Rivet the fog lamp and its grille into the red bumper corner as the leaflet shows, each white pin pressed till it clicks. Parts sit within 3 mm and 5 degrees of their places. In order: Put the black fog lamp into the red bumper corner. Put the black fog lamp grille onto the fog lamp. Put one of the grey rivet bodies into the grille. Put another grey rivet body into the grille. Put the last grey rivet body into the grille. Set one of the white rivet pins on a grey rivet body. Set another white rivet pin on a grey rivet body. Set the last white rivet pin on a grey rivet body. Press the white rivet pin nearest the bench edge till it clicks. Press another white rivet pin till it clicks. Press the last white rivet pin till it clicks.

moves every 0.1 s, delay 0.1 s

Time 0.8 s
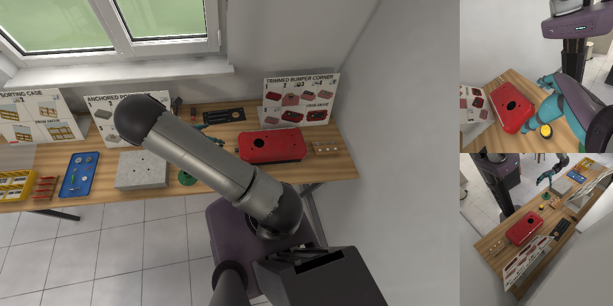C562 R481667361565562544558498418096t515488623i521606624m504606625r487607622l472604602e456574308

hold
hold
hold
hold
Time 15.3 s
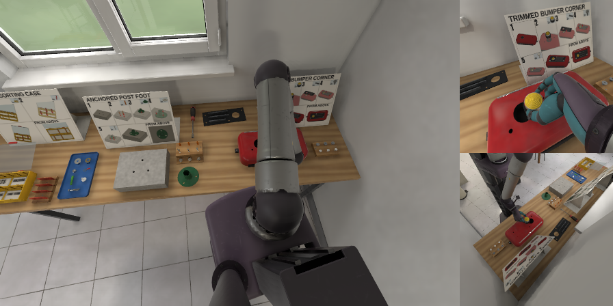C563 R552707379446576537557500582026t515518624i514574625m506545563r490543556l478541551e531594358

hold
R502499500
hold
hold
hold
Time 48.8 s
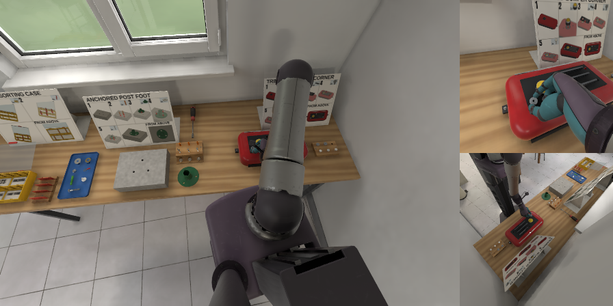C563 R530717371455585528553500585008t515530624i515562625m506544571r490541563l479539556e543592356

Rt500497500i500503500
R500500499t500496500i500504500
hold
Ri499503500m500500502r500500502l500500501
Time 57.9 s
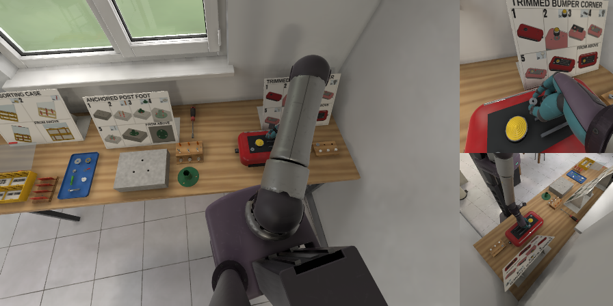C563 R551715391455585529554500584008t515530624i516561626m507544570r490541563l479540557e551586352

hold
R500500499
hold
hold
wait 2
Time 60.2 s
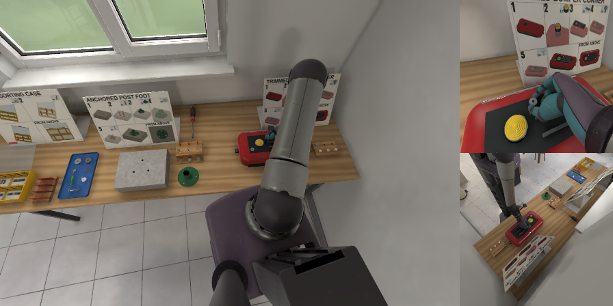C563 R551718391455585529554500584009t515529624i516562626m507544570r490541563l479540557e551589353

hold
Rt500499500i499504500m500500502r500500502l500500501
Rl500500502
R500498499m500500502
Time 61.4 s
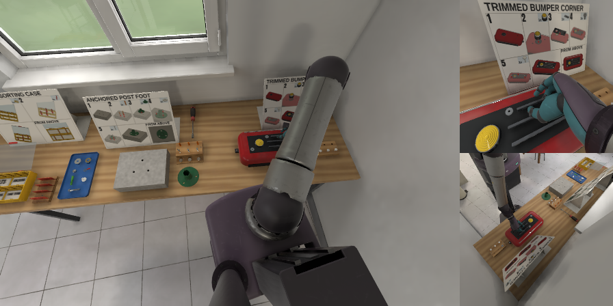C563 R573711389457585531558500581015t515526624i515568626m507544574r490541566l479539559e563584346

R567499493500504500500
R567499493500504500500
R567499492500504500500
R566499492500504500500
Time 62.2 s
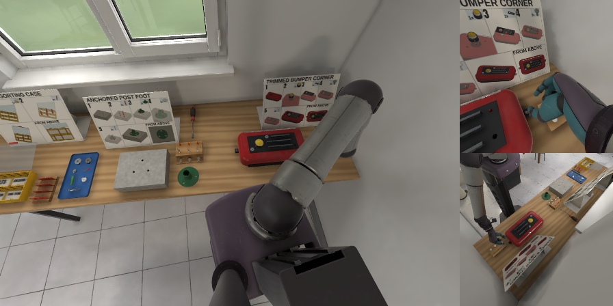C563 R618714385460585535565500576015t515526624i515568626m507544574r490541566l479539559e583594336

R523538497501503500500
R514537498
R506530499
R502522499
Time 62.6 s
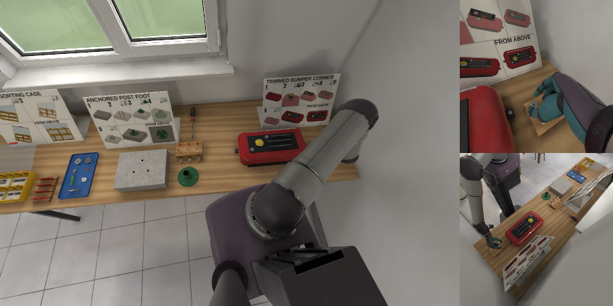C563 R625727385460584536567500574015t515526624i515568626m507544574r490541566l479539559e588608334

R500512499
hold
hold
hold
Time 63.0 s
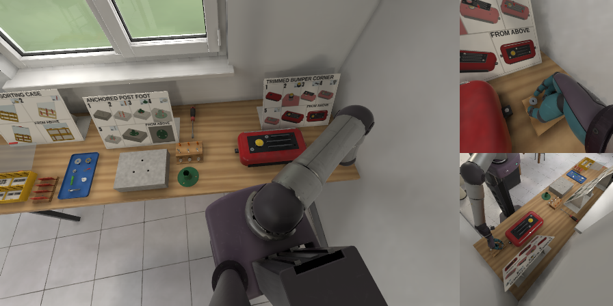C563 R625730385460584537567499574015t515526624i515568626m507544574r490541566l479539559e588611334

R499500499
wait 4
R499498499t500505500i500494500
hold
Rt500505500i501494500
Rt500502500i500498500
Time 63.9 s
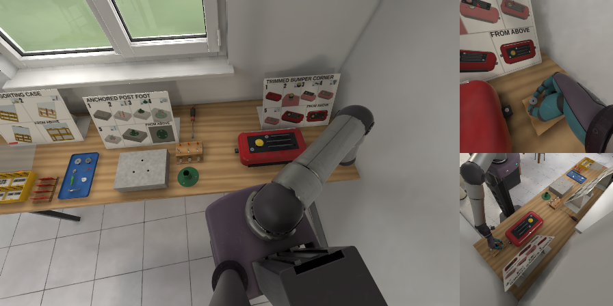C563 R625730385460584537567499574009t515530624i515564626m507544574r490541566l479539559e588611334

R499498500t500502499i500496499m500500499r500500499l500500499
R499491499500499500500m500500498r500500498l500500498
R498483499t500503499i501495499m500500497r500500497
R495473497500497500500
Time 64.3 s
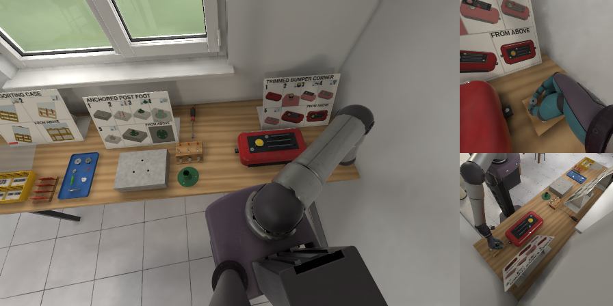C563 R625729385460584536567499574008t515530624i515562626m507544572r490541565l478540558e588609334

R488466496500496500500l501500499
R479457494500495500500i500497499
R470452491500494500500
R458459487500493500500
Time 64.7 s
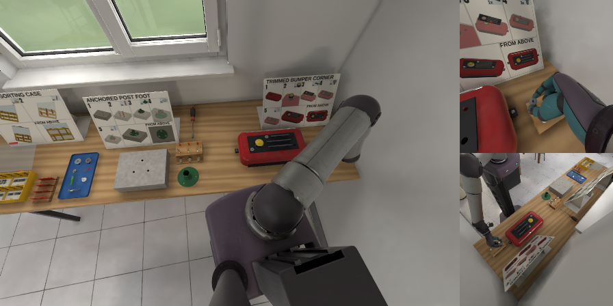C563 R620717384459584535564499577008t515530624i516561626m507544571r491541563l479539557e585595335

R448472484500493500500
R442486483500493500500e479473507
R444495484500494500500
R456504487500494501500
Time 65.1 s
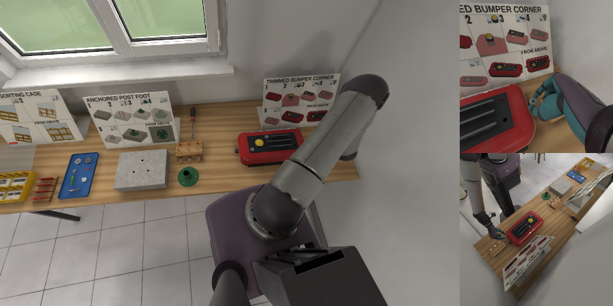C563 R603707379457585531557499582008t515530624i515561625m507544571r491541563l479539557e578584337

R471510491500496501500
R486509495
R494505498
R498501498500499500500
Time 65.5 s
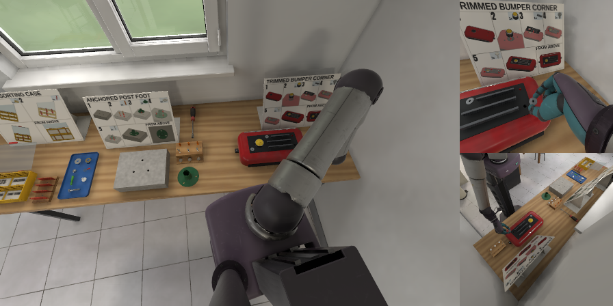C563 R593710376455585529554499584008t515530624i515561625m507544571r491541563l479539557e577585338

R499500499
hold
hold
hold
hold
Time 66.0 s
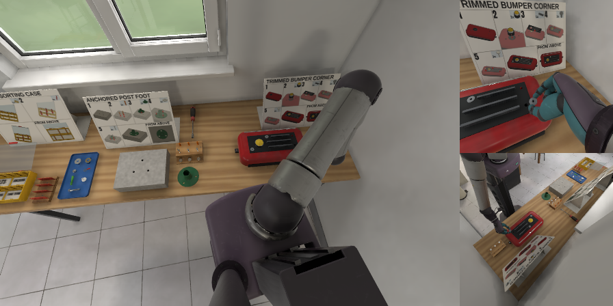C563 R593710376455585529553499585008t515530624i515561625m507544571r491541563l479539557e577585338

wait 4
R493503502
R488508506
R486511507
R490510506
R494509502
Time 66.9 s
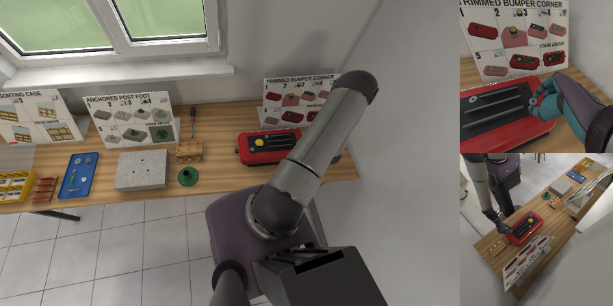C563 R590713377455584529553499585008t515530624i515561625m507544571r491541563l479539557e576587339

R497507500
hold
R499501499
hold
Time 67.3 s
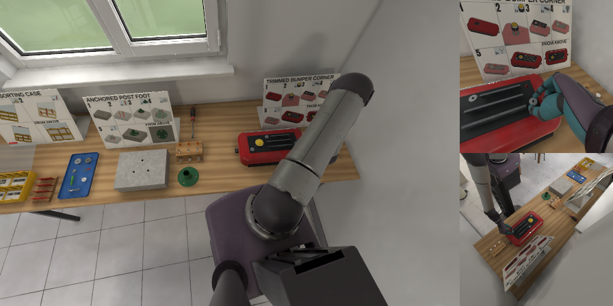C563 R589716378455585529553499585008t515530624i515561625m507544571r491541563l479539557e576590340

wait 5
R499500499
hold
hold
hold
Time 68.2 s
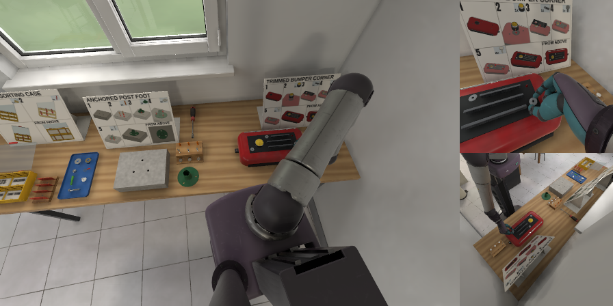C563 R588716378455585529553499585008t515530624i515561625m507544571r491541563l479539557e576590340

hold
R499500499
Rt501504500
hold
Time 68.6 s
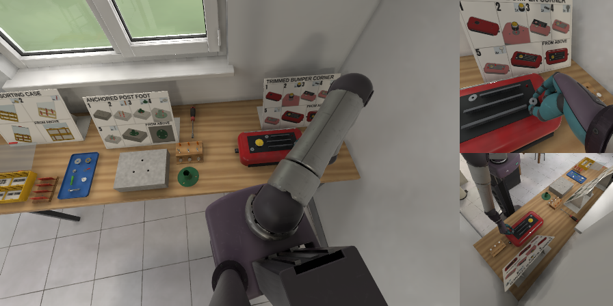C563 R588716378455585529553499585008t515530624i515561625m507544571r491541563l479539557e576590341

hold
hold
R500500498
hold
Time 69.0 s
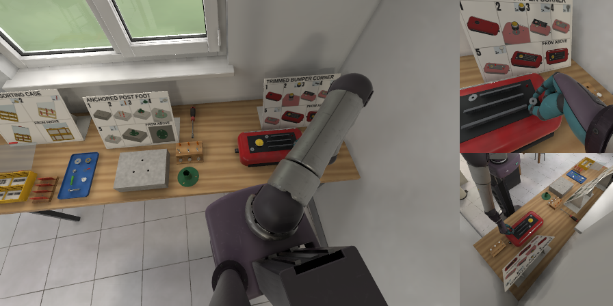C563 R588716378455585529553499585007t516530625i515561626m507544571r491541563l479539557e576590341

R501501498
R500501499
R500502499
R499502499t501503499i500498499
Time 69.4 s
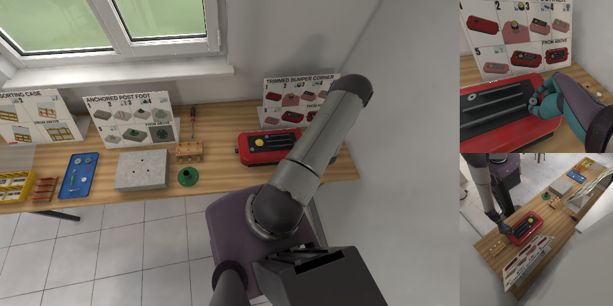C563 R588717378455585529553499585007t516530625i515561626m507544571r491541563l479539557e576591341

Rt500501500i500499500
R500500499t500499500i500501500
Rt500496500i500503500
Rt500495500i500505500
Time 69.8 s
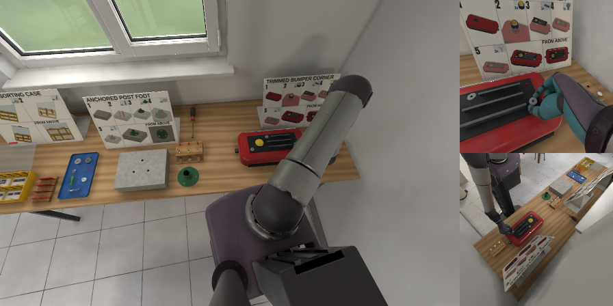C563 R588717378455585529553499585010t516529625i515563626m507544571r491541563l479539557e576591341

Rt500495500i500506500m500500502r500500501l500500501
Rt500498500r500500502l500500502
hold
R499498499m499500502r500500502
R500490499500501500500l500500501
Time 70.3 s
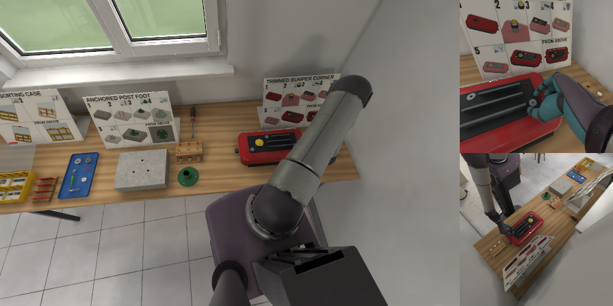C563 R589717378455585529553499585016t515525625i515569626m507544573r491541565l479539559e576591341

R503481499500502501500
R517480498501503501500
R533485497501503502500t500502500i500499500
R550492496502504502500t500505499i500497499m500500499r499500499l500500499
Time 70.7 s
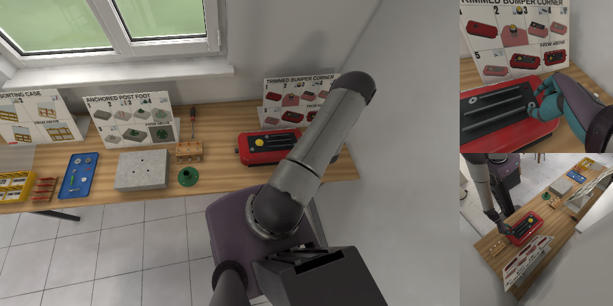C563 R592712378455584530555500583016t516525625i516569626m506544574r491541566l479539559e578587338

R559496496502504502500t499502500i499499500m501500500r499500500l500499500
R564499495502504502500i499499500
R565499495501504502500m500500501r500500501l500500501
R565499495501505502500i500499500
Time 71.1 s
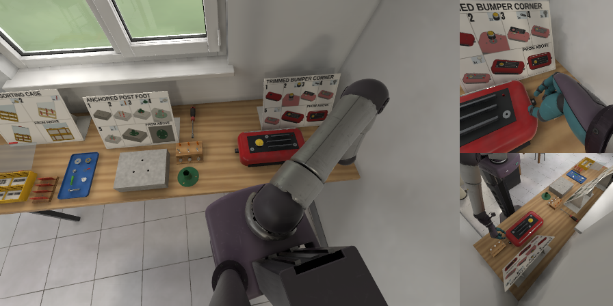C563 R609711378454582534559499581013t515527625i515568625m507544574r490540566l478539559e584590334

R564499496502505502500
R562503496502505501500
R559509496502505501500
R549520497502505501500
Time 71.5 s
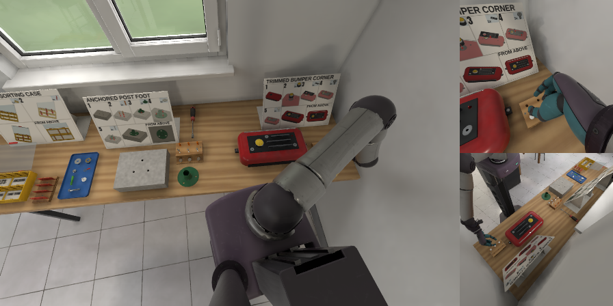C563 R634712376454580538563500577013t515527625i515567626m506543574r490540566l478539560e593602327

R537531498502504502500
R523537498501503501500
R513537499
R505529499
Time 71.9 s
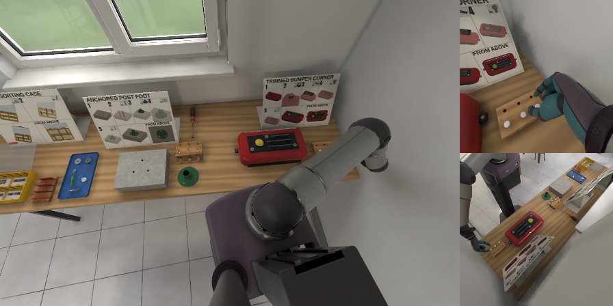C563 R646720376454579541566500575013t515527625i515567626m506543574r490540566l478539560e597615323

R501521499
R500511499501501500500
R499506499
hold
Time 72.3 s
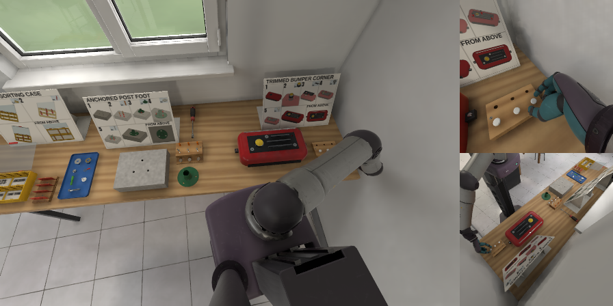C563 R648729376454579541567500574013t515527625i515567626m506543574r490540566l478539560e598625320

hold
hold
R499499500
R500499501t500506500i500495500
hold
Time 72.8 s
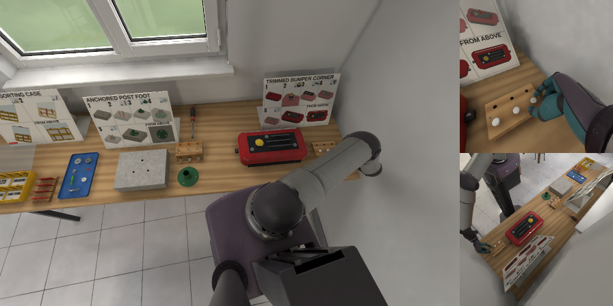C563 R648730376454578542567500574013t515527625i515567626m506543574r490540566l478539560e598625320

Rt500506500i500494500
Rt500504500i500494500
Rt501505499i501495499m500500499r500500499l501500499
Rt501505498i501495498m500500497r500500497l501500497
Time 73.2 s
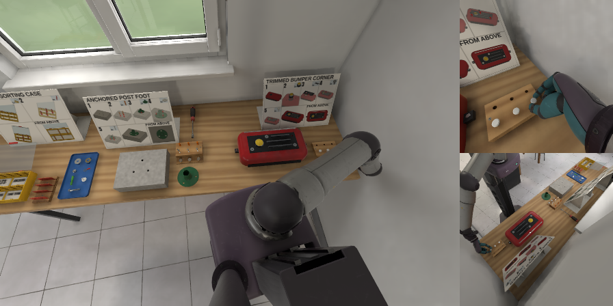C563 R648730376454578542567500574004t515533625i515561626m506544574r490540566l478539560e598626320

R499498499t501507498i501495498
R499491499t500507498m500500497r500500497l500500497
R498483499m500500497r500501497
R494473499500499499500m500500497l500501498
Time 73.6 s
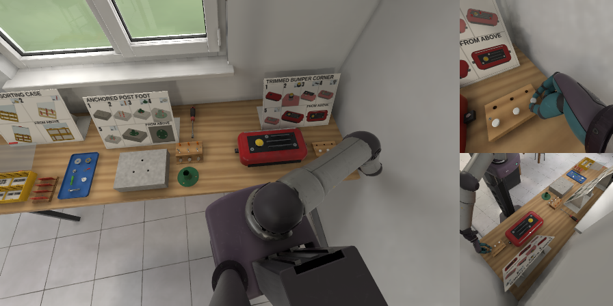C563 R648729376454578542567500574003t515534624i516560625m506544572r490540563l479539557e598625321

R488466499
R478458499500498500500
R468454497500497500500
R456460496500496500500
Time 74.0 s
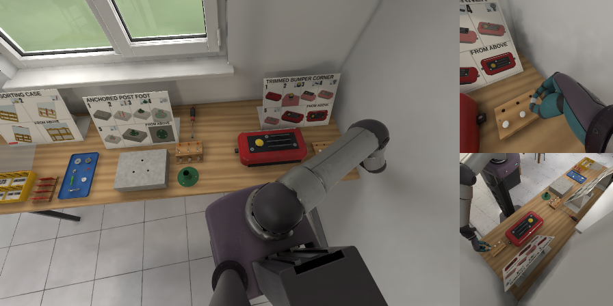C563 R643717376454579541567499575003t514534624i516560625m506544569r490541561l478540555e595607325

R446472495
R438486495499497501500
R436494494500497501500
R434498494500497501500
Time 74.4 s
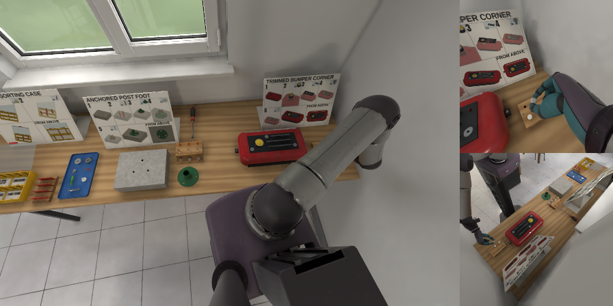C563 R625707374453579540564499577003t514534624i516560625m506544569r490541561l478540555e589592329

R434500494500497500500
R434499494500497500500
R434500494500497500500
R434500494500497501500t502506499
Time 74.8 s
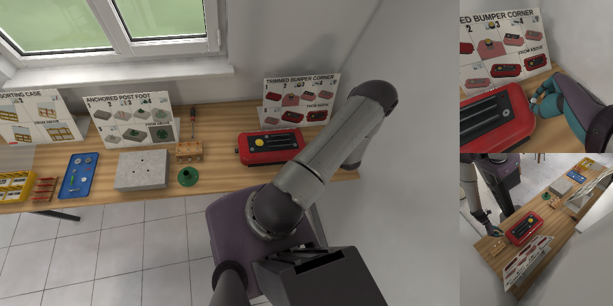C563 R602707372452579538562499579003t514534624i516560625m506544569r490541561l478540555e583585333

R435500494500497501500
R435499494500497501500
R435499494500497500500
R434499494500497500500
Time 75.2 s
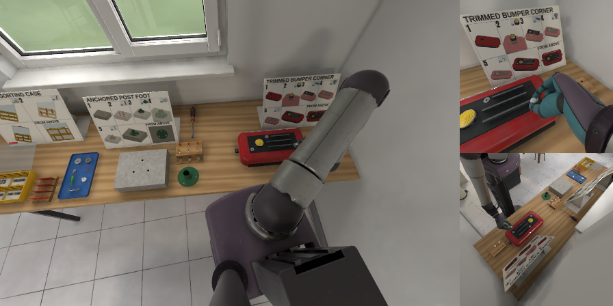C563 R580707371450579537559500581003t516534625i516560625m506544569r490541561l478540555e576583337

R434500494500497500500
R434500494500497500500
R435500494500497500500
R438500494500497500500
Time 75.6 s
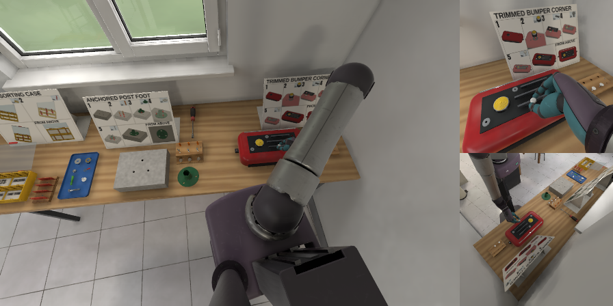C563 R557707369450579535556500583003t516534625i516560625m506544569r490541561l478540555e568583343

R443500495e472507518
R456502496
R470504497500499501500
R485504497
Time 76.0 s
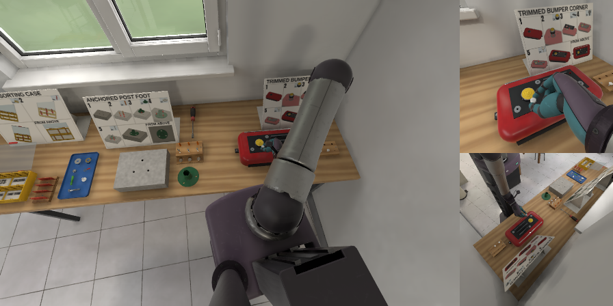C563 R540708368449579534554500584003t516534625i516560625m506544569r490541561l478540555e562585348

R494502498
R498500499500499500500
hold
hold
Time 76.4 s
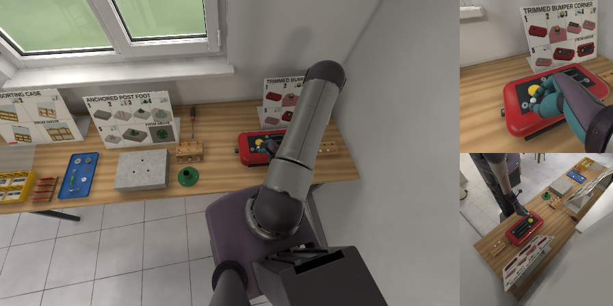C563 R536709367448579533554500584003t516534625i516560625m506544569r490541561l478540555e560587349

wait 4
R501500499
hold
hold
hold
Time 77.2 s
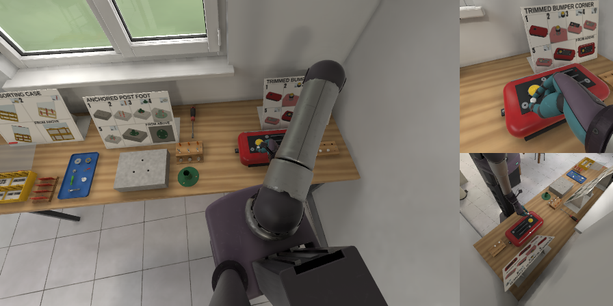C563 R536709367448579533553500585003t516534625i516560625m506544569r490541561l478540555e560587349

R494502503
R488506507
R483509509
R484509509t500506498
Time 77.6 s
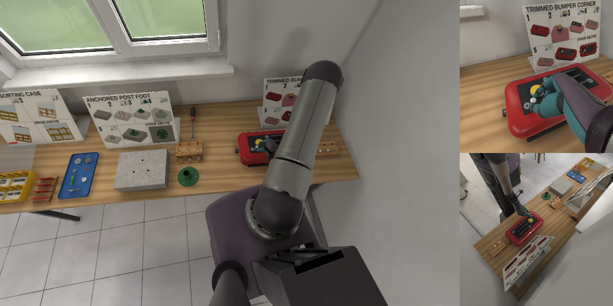C563 R534710369448579533553500585003t516534625i516560625m506544569r490541561l478540555e559588350

R488508507
R493507503
R497507500
R500506500
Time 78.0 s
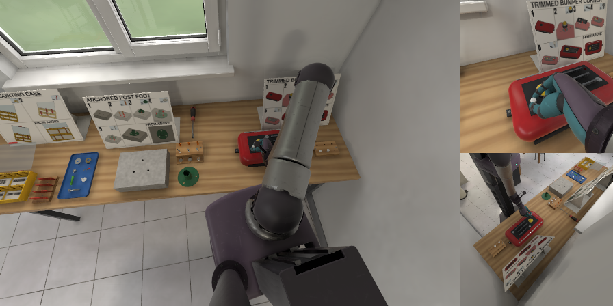C563 R530714371448579533553500585003t515535625i516560625m506544569r490541561l478540555e556592352

R500504500
hold
hold
hold
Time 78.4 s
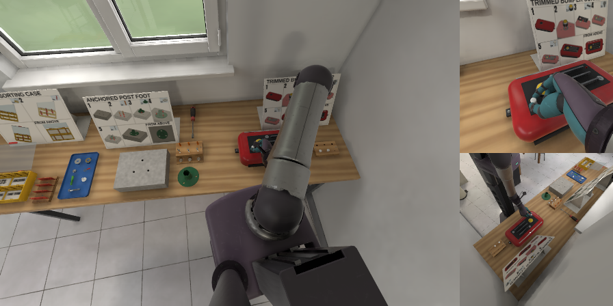C563 R530715371448579533553500585003t515535625i516560625m506544569r490541561l478540555e556593352

R500500499
R500501499
hold
R500501499t500505499i500496499
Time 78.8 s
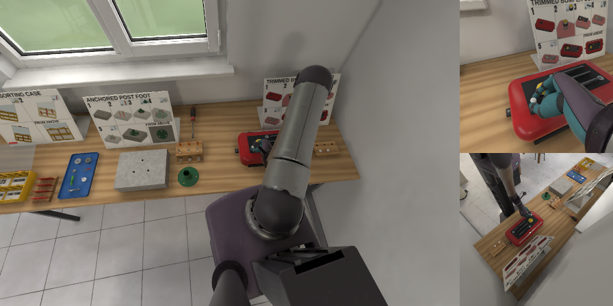C563 R530715371448579533553500585003t515535625i516560625m506544569r490541561l478540555e556593352

R500501499t500502500i500499500
Rt500499500i500501500
Rt500497500i500503500
Rt500495500i500505500
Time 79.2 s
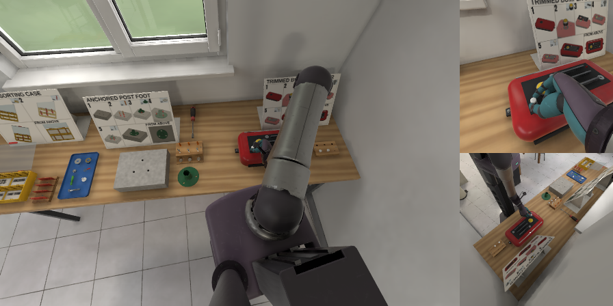C563 R530716371448579533553500585004t515533625i516562626m506544569r490541561l478540555e556594353

Rt500492500i500506500m500500502r500500502l500500502
Rt500495500i499503500r500499503
Rm500500502
R500498499m500500502r500499503l500500502
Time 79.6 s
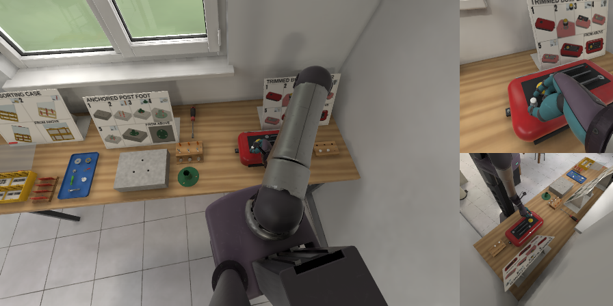C563 R530716371448579533553500585014t515527625i515567626m506544571r490540563l478540557e556594352

R501489499m500500502r500500502
R504481499501501500500m500500502r500500502
R518480499501502500500m500500502
R535486500l501499501
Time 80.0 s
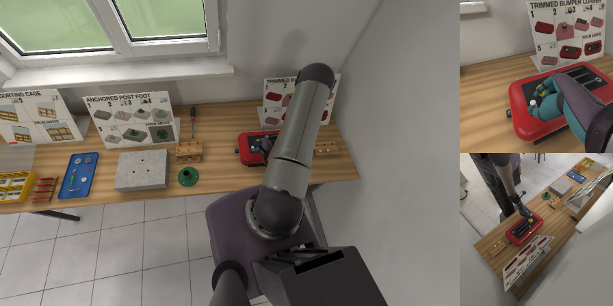C563 R531711371448579534554499584014t515526625i515567626m507543573r490540566l478540558e557589351

R552493501500503500500
R561498501500503500500
R565500501500503500500
R567501501500503500500
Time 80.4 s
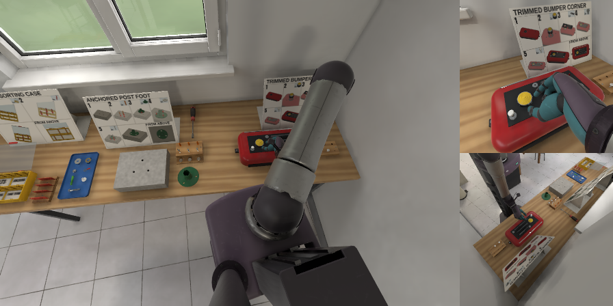C563 R548709372449579535557499582014t515526625i515567626m507543574r490540566l479539559e564586347

R567500501
R567500501500503501500e526500482
R566500500500503500500
R566501500500503500500
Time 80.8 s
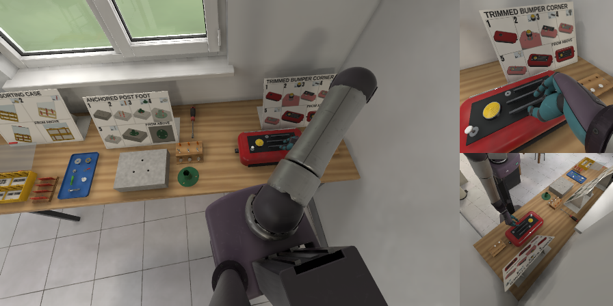C563 R571710373450578537559500581014t515526625i515567626m507543574r490540566l479539559e574585340

R566501500500503500500
R566500501501503500500
R566500501501503500500
R566500501500503500500
